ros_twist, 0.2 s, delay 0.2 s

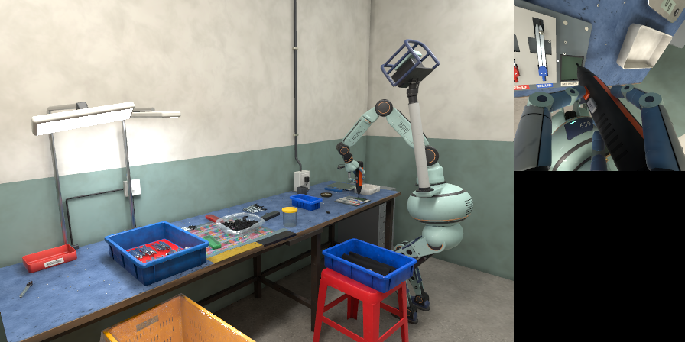R 367 67 149, -17 -51 -84, -24 -81 54, 43, tips 0 -32 146, 25 13 147, -26 13 146. Base. Camera -811 2046 622, 73 -66 -18, -67 -74 -3

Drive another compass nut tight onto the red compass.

twist: {linear: {x: -0.039, y: 0.174, z: 0.010}, angular: {x: -0.02, y: 0.00, z: -0.02}}
gripper: {position: 0.028}
thumb: {thumb_x: 0.000, thumb_y: 0.000, thumb_z: 0.000}
index: {index_x: 0.000, index_y: 0.000, index_z: 0.000}
middle: {middle_x: 0.002, middle_y: 0.005, middle_z: 0.002}
cmd_vel: {linear: {x: 0.000, y: 0.000}, angular: {z: 0.00}}
